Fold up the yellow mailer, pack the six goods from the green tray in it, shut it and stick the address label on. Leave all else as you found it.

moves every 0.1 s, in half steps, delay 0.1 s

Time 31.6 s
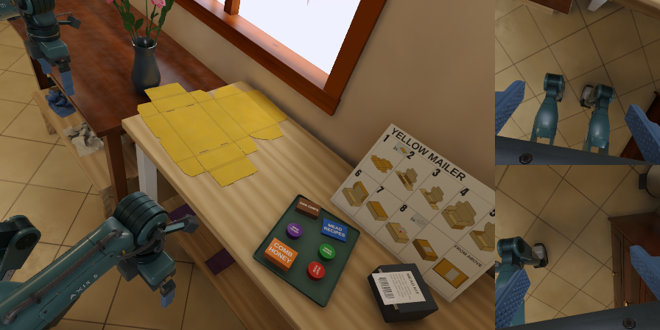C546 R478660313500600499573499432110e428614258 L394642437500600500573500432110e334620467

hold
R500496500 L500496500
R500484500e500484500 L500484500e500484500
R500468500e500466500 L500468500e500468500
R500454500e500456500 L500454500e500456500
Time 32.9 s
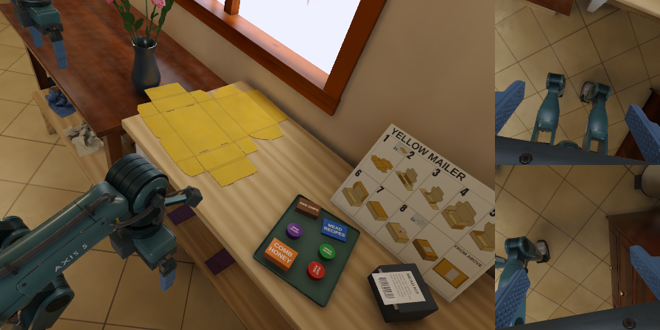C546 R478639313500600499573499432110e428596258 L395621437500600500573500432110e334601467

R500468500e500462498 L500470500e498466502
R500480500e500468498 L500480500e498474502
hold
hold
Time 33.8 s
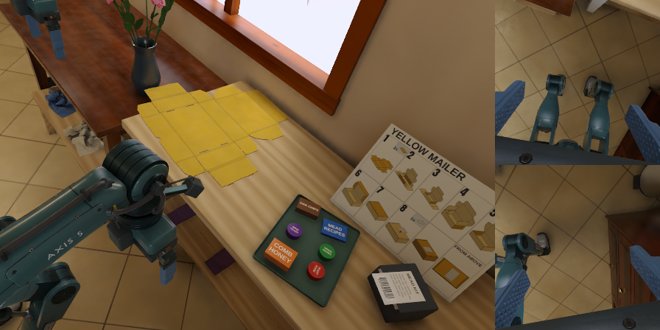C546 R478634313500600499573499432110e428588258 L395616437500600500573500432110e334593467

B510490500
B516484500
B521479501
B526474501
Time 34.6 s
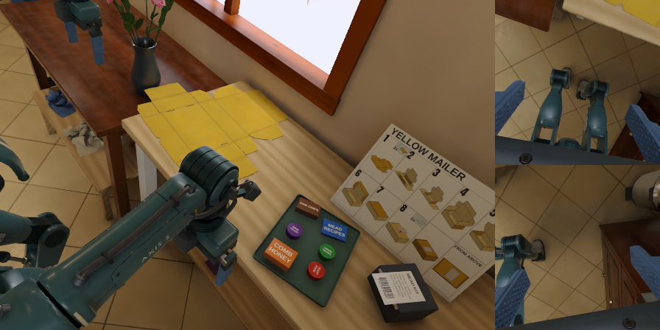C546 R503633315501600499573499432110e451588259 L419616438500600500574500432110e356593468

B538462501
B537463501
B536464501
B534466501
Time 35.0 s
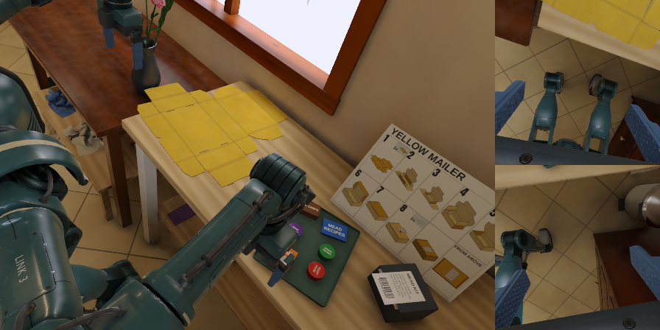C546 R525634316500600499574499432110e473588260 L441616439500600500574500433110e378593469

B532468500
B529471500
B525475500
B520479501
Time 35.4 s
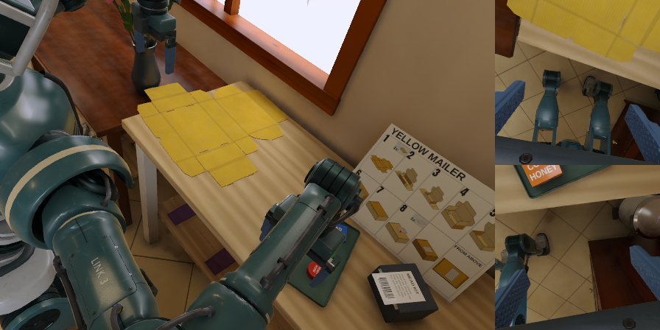C546 R544634317500600499574499432110e493588261 L460616440500600500574500433110e397593470

B515485501
B510490500
hold
hold
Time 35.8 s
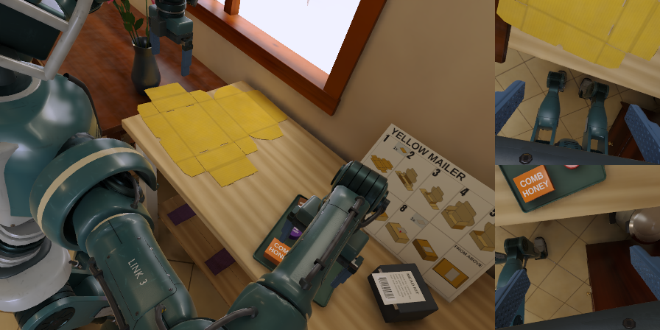C546 R552634318500600499574499432110e503588262 L468616441500600500574500433110e407593470

hold
hold
hold
hold
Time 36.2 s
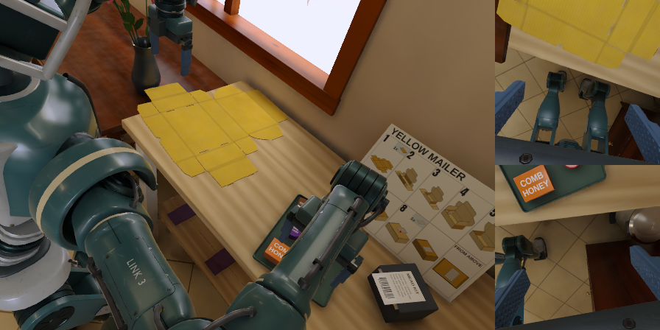C546 R552634317500600499574499432110e503588262 L468616440500600500574500433110e407593470

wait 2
R502502502500498500500
R505506503500496498500
R510514506501490494500
R515522511502484491500e508516500
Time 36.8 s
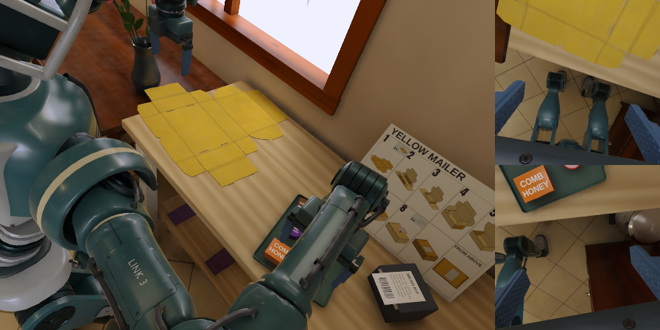C546 R552634318501600499574499433110e503588262 L468616440500600500574500433110e407593470

R522528517501476487500e515526501
R529534526503470485500e517528502
R532538534502462481500e517528504
R534542543501456477500e522534507
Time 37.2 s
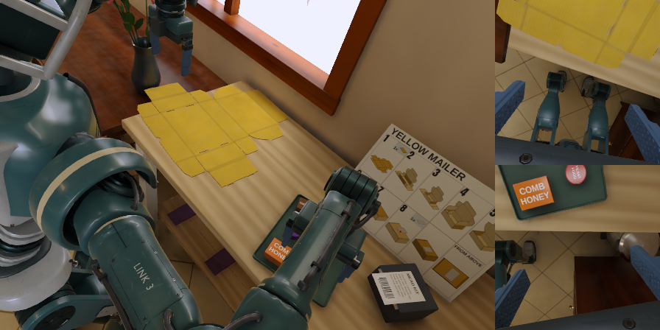C546 R557640321509600501584493446110e506593262 L468616440500600500574500433110e407593470

R537542555500448473500e527542510
R538540569501440467500e528540514
R536536586500432463500e531540518
R530530604499424457500e534540523
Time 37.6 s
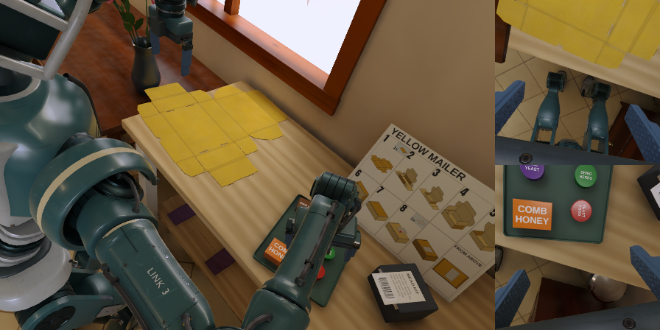C546 R565649332526596508595476480110e511601264 L468616440500600500574500433110e407593470

R522518622497416451500e540540532
R511506637495410444500e541536538
R502488653498408437500
R490472666499408431500
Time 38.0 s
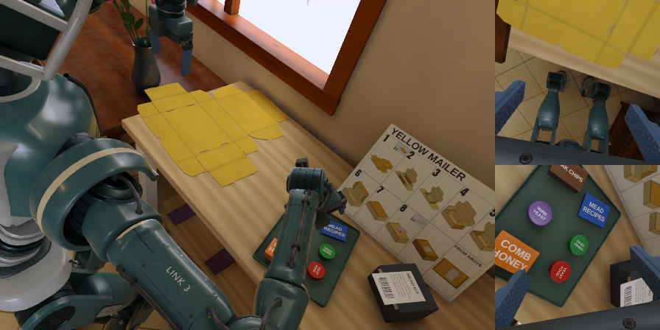C546 R570653357547584528576446535110e519609271 L468616440500600500574500433110e407593470

R478452675501408424500e545524562 Le500502500
R467434682506410417500e545516570
R461414683511414411500e544508576
R450408679514420409500e541514589
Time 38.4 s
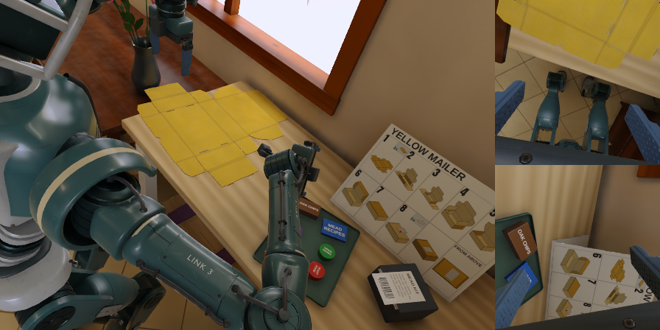C546 R567644393555555562504423564110e529614284 L468616440500600500574500433110e407594470

R446402668518426408500e536514594
R435406658520432409500e531510600
R424416646519436412500
R412432635517438412500
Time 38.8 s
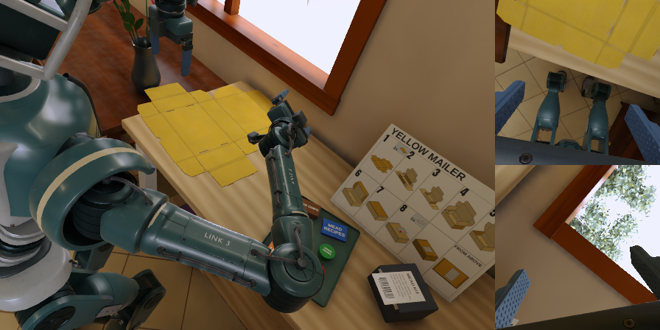C546 R556625429535516592427443538110e537617304 L468616440500600500574500433110e407594470

R399456623515440411500
R389482609511442411500
R386506595507444412500
R387528581501446416500e487508604
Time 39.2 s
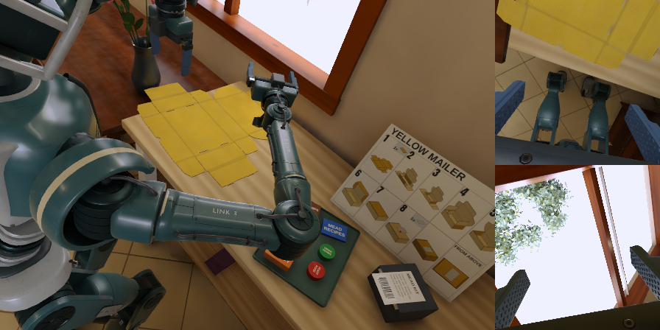C546 R536615456495497600400500495110e539618326 L468616440500600500574500433110e407594470

R393550569498448418500e479510599
R403570559493452422500e474506594
R415578548491454424500e469502591
R428584537488458427500e467500581
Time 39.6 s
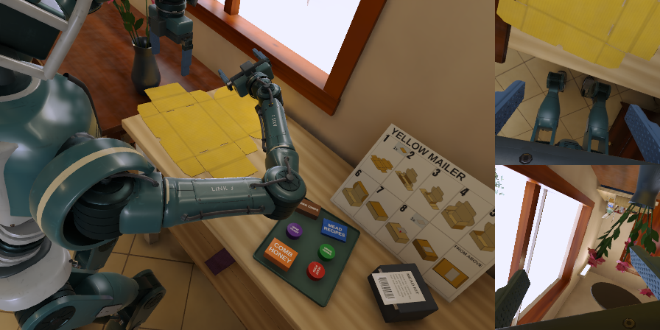C546 R513624472460513591427555459110e535620347 L468616440500600500574500433110e407594470

R443584529486460431500e463498574
R457584520483464436500e463496570
R468578513481468443500e461496564
R479572507480470447500e461494556
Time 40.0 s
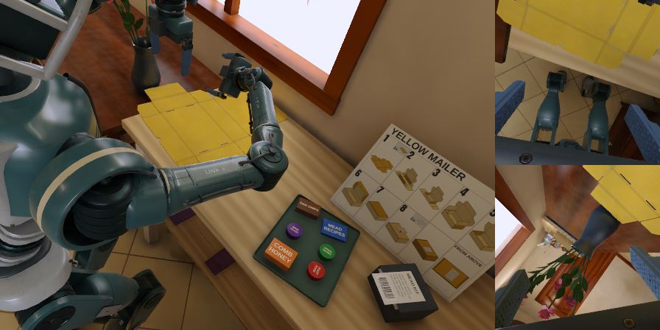C546 R500642478449545573476574438110e528620364 L468615440500600500574500433110e407594470

R486562503481474453500e462496552
R494556499482478459500e466500540
R498546498484482465500e469500534
R502536498485484471500e471498527
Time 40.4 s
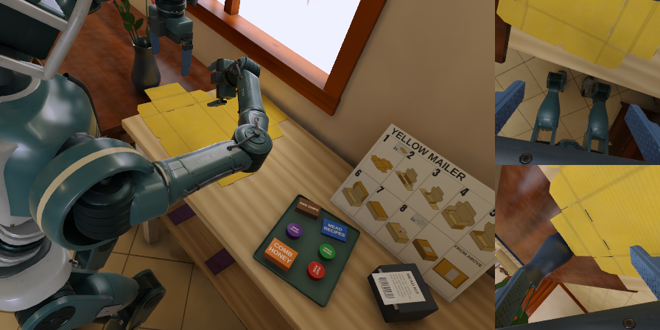C546 R496656479457571556515566427110e520620374 L468616440500600500574500433110e407594470

R501526496488488476500e479494523
R501520496490492482500e483496516
R502514498493494487500e487498513
R502508500496496493500e492500508
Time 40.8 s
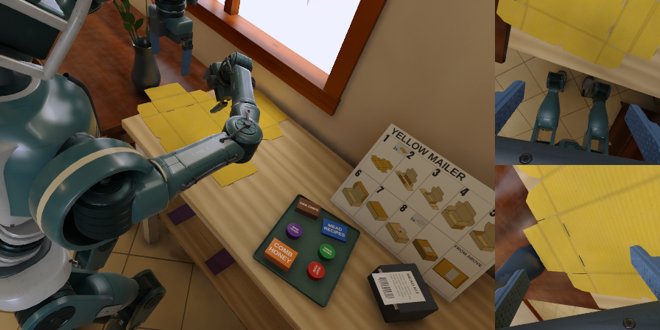C546 R496663479466583545533555423110e515619379 L468616440500600500574500433110e407594470

hold
hold
hold
R498508500500500500485 L489542517500472498495e462498515
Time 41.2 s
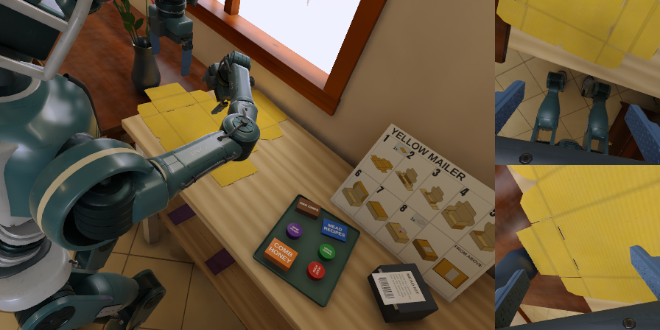C546 R497664478468585543536552423110e514619380 L468616440500600500574500433110e407594470

R498516500500500500470 L479586533500442498490e430494524
R498522500 L471608544499428496500e419498524
R500522500500500500468 L472604541499428496494e435512519
R502522500 L474604541499430496500
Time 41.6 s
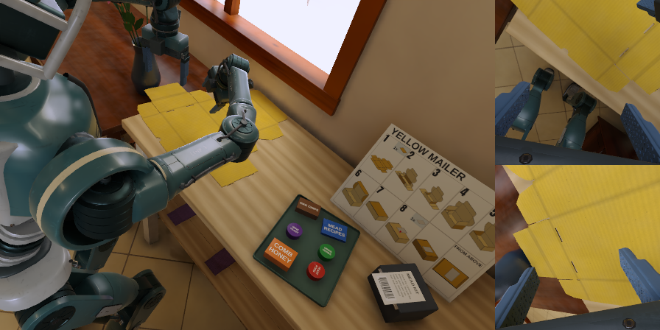C546 R496667479468585543536552423083e514620380 L464633447502600501594498466096e396593474

R500520500500500500471 L474604541499430496494
R498520500 L474604541501430496500
R498520500500500498474 L476606538501428496495
R500522500 L480608531499428496500
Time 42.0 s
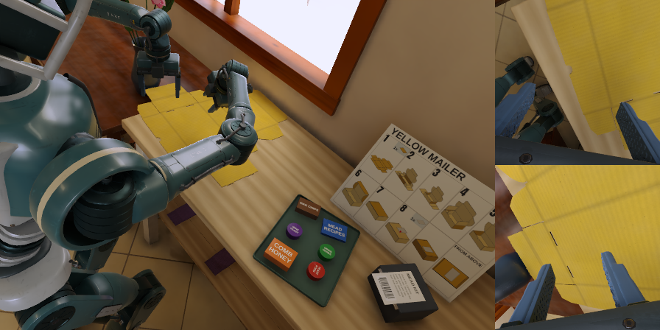C546 R496671478468585543536552423047e514623380 L458655456504600502598495517085e386602477

R500522500500500500477 L485610524499432496496
R500520500 L495606507500450498500e498540502
R500520500500500500482 L503596495500470498500
R500520498 L506558492502486498500
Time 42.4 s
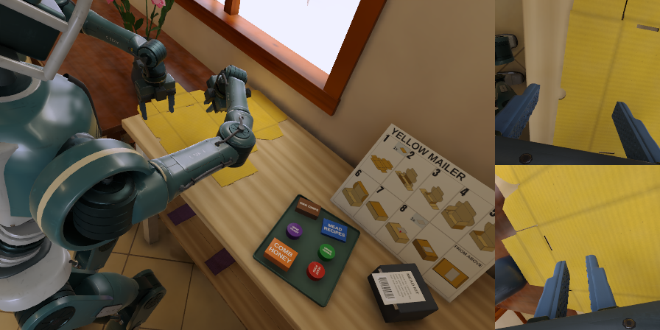C546 R496676479469585542536552423016e513625381 L456678459505600503582494557080e382612478

R500520500500500500489 L502522498
R500514500
R500510500
hold
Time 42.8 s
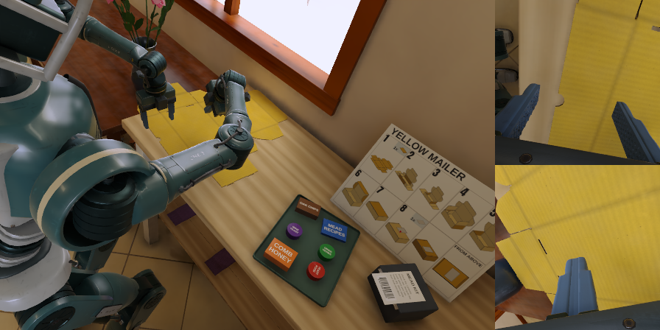C546 R496679478469585542536552423000e512627381 L457683459506600504580493560080e383615478

hold
hold
R502524500 L502524502
R504546499 L505548503
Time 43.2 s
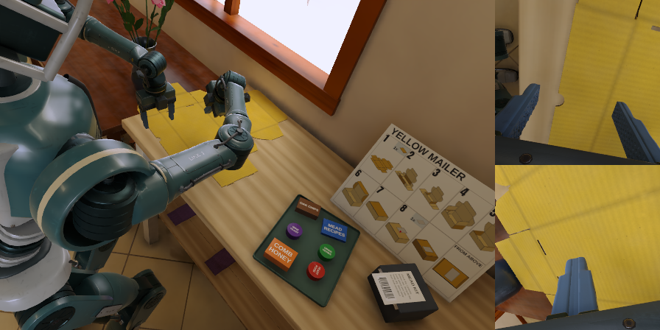C546 R496680478469585543536552423000e512627381 L457683459506600504580493560080e383615478

R502552500 L505554503
R500538502 L504544501
R498530500 L502526500500500500500
R500526500 L500512500
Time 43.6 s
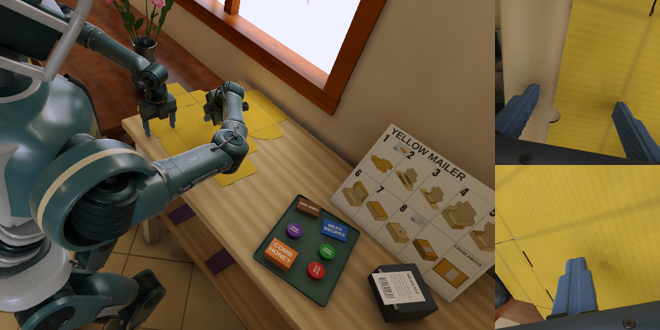C546 R497690478469585542536552423000e510632381 L458693459505600504580493560080e385619478

R502522500 L500504500
R500520500
hold
R500508500
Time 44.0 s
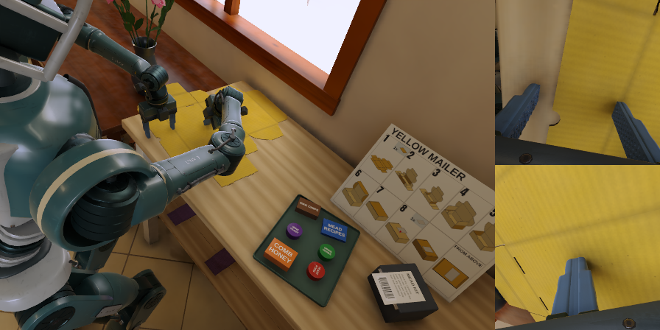C546 R497693478469585543536552423000e509634382 L458694459506600504580493559080e385620478

hold
hold
L500506500
L500512500
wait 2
R498514500 L507506505
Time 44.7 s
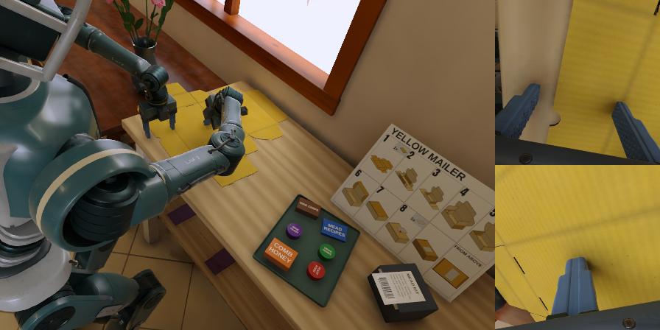C546 R497694478469585543536552423000e508634382 L458694459505600504580494559080e385620477

R498522500 L515502511
R498524500 L524500515
R498524500 L522500517
L515500513
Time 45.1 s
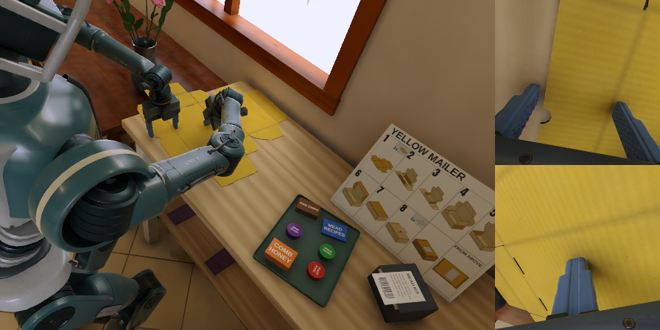C546 R497694478469585543536553423000e508634382 L461694461505600504580493559080e387621477

R500524500498500500500 L506496507
L508484508
L510472508
L510478508
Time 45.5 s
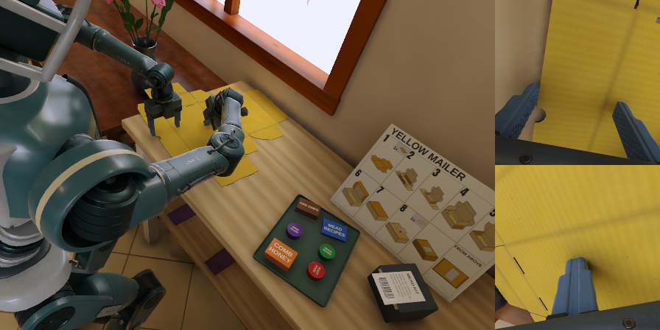C546 R497694478469584544536553423000e508635382 L461692462505600504580494559081e388620477

R498524498 L505490505
hold
hold
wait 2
L501502504
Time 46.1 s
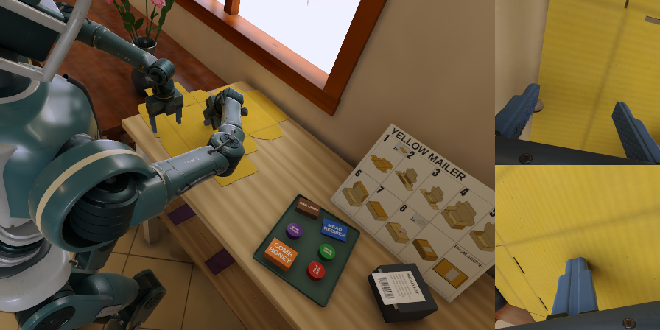C546 R497694479468584544536553423000e508635382 L463689462506600504580493559080e388619477

L501504504
L501504504
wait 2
R498528498 L483518487
R498532498 L466532477
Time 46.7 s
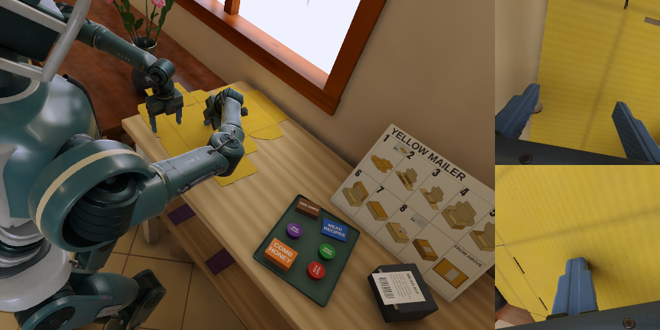C546 R497694479468584544536553423000e508635382 L462690463506600504580493560080e388619477

L471532482
L491522496
hold
hold
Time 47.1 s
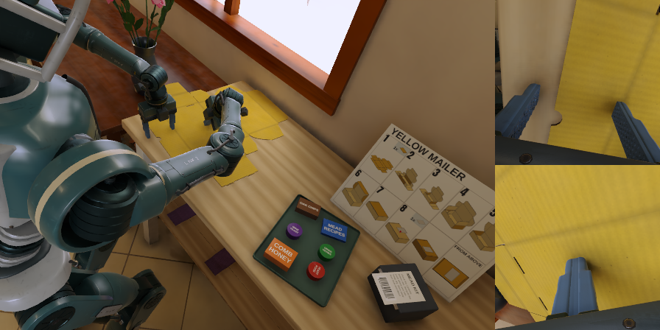C546 R497694479469584544536553423000e508635382 L458694459506600505580493559080e385621477

L510508508
L518504516
L528502522
L527502520
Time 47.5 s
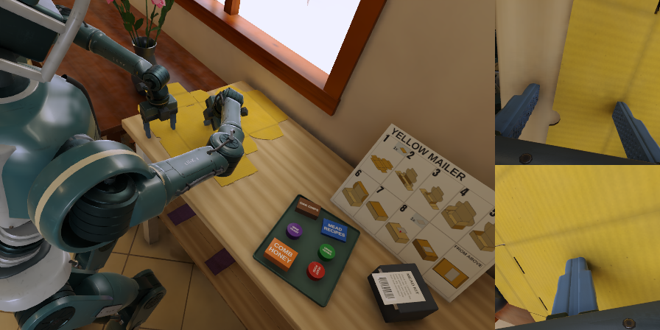C546 R497694479469584544536553424000e508635382 L459694460505600504580494560080e386621477

L518502514
L510498508
L510484510
L513472511
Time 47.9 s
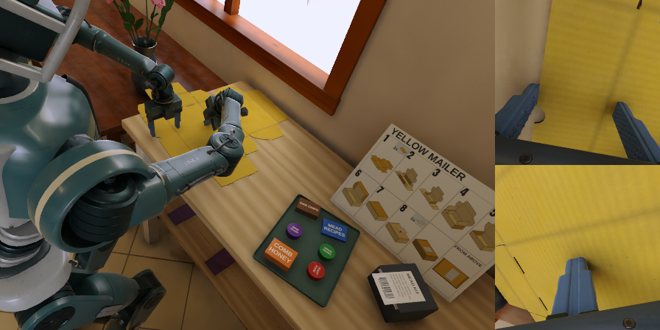C546 R497694479469584544536553423000e508635382 L461694462504600504580494559082e388621477

L513476511
hold
hold
hold
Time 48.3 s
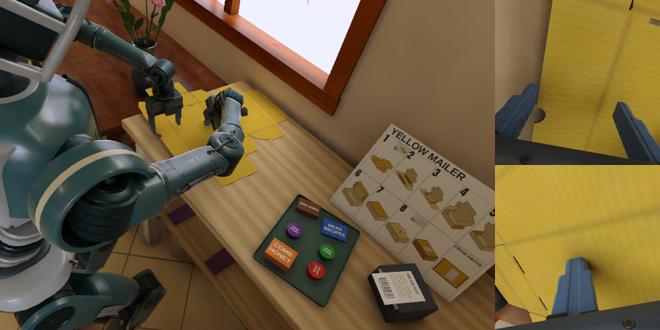C546 R497694479469584544536553423000e508635382 L462690462504600504580494559082e388620477

L510478508496500491487e488482503
L513458511488502484479e470482505
L525450519481502478500e464492504
L530462524473502480481e472502502
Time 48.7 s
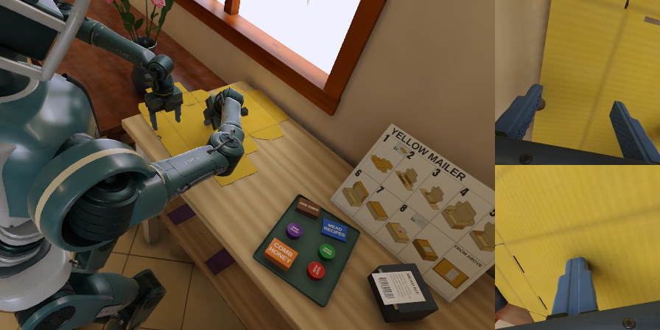C546 R497694479469584544536553423000e508634382 L463686463510600500580492559070e386617478

L538472530468502476500
L544482533468504476490
L545498535470504478500
L547512535473502480491
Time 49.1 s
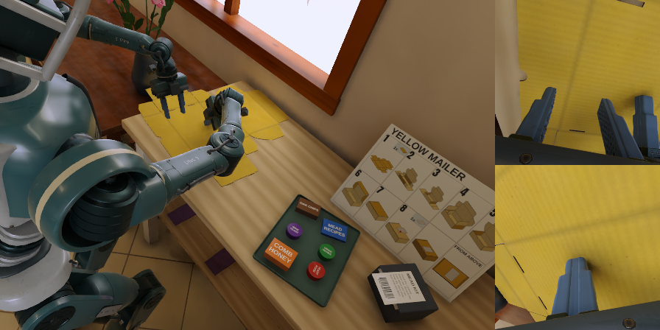C546 R497694479469584544536554424000e508634382 L470679468525594479580492559043e382619478

L542528533483500487500
L538538530
L530544522500500498500
L520548516
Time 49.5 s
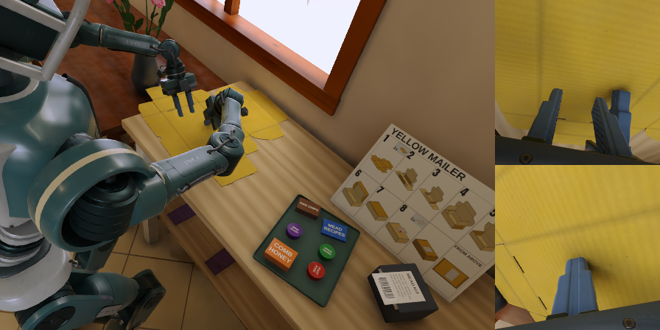C546 R497694479469584544536553423000e508634382 L479683475534588467580492559034e388626476

L511546512
L506542507
L503526505
L503512503
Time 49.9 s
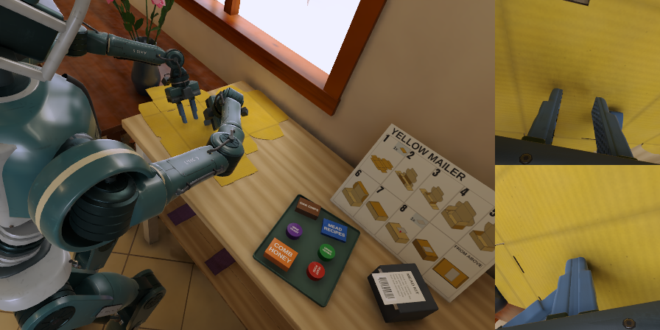C546 R497694479469584544536553424000e508634382 L481692477534588467580491559034e392630475

hold
hold
L494480501503500503500
L485450499506500507504
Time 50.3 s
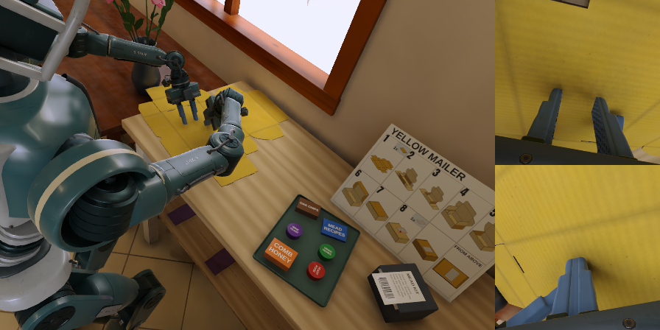C546 R497694479469584544536554424000e508634382 L481692477534588467580492559034e393630475

L467422497510500510500
L446416498511500514508
L427422502514498515500
L413436503514498515506
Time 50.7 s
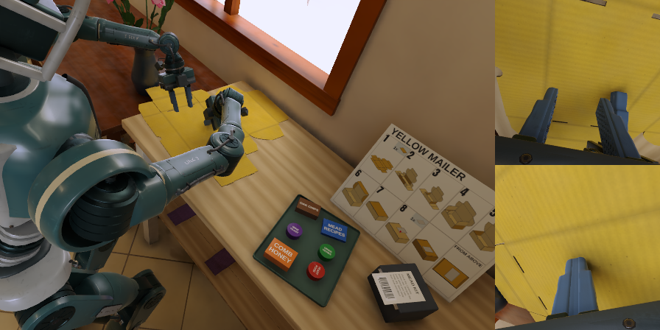C546 R497694479469584544536554424000e508634382 L473676476527593474581493559043e386621477

L398462505514500517500e423458503
L392486502512500518505
L387500501512500518500
L387508501512500518504
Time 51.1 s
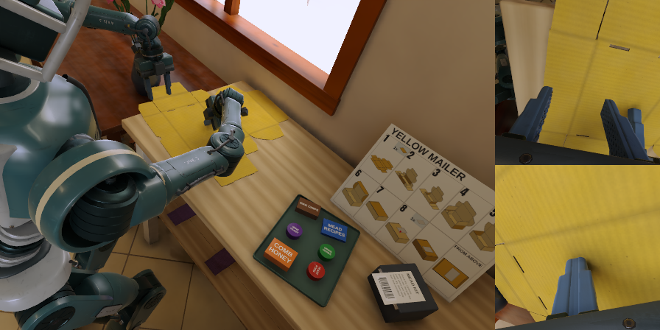C546 R497694479469584544536554424000e508635382 L452669476517597485581495559054e370613478

L398528503514500517500
L417552504514500517500
L450580507512498518500
L484592510511498514500
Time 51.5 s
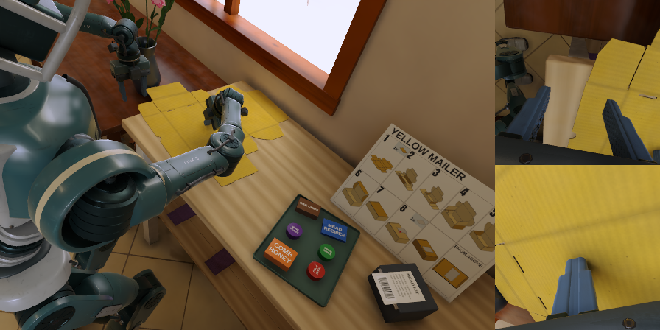C546 R497694479469584544536554424000e508635382 L432676476505600495581498559058e355613475

L499566506508500508500
L501526504
hold
hold
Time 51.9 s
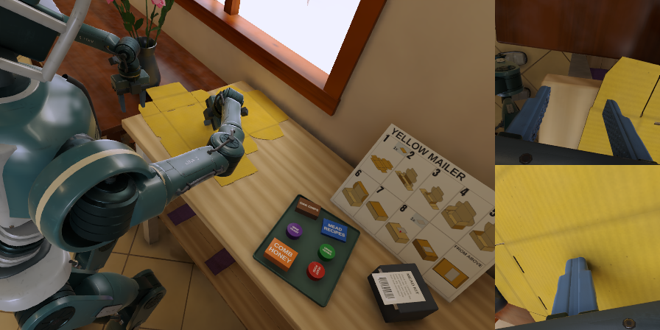C546 R497694479469584544536554424000e508635382 L431686477500600500580500559058e358617476

L542510478502500498511e541498509
L584518452503500495522
L603522438505502495500
L597524441505500493500
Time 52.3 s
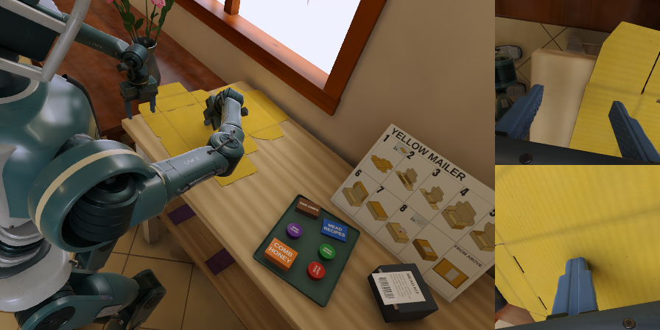C546 R497694479469584544536554424000e508635382 L442688470502600502581497559077e365617477

L581528451
L561532464
L533528482
L511520495
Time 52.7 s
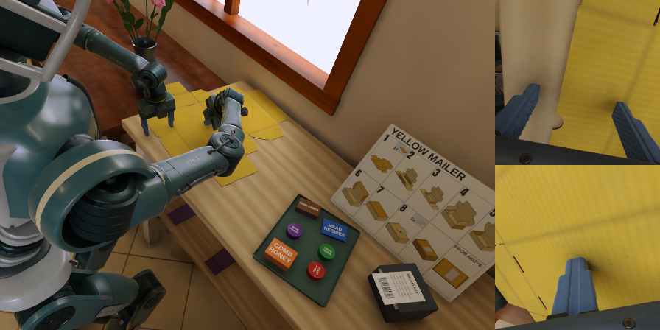C546 R497694479469584544536554424000e508635382 L457694460505600504580494559080e383621478

L503514503
hold
hold
L513508511
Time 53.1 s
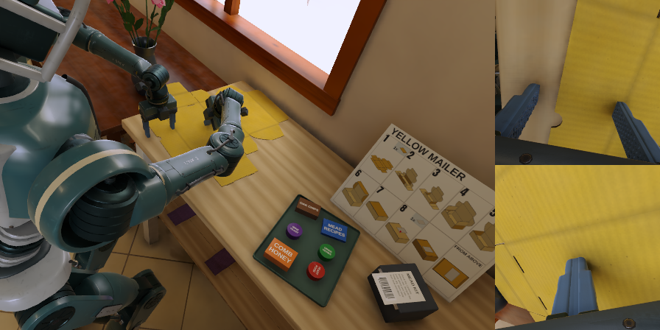C546 R497694479469584544536554424000e508635382 L457694460504600503580495559081e385622477

L525504519
L532504525
L525504521
L516502515
